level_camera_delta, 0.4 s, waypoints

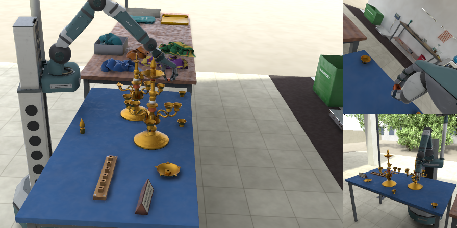R 19 745 2085, 1 100 4, 99 -1 12, 16, tips 15 30 124, 21 60 125, 4 62 125. Base. Camera 931, 2 42 91, 100 -4 0

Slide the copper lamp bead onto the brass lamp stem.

R424391450501509501486t501512497i500493497m500495498 B500500500
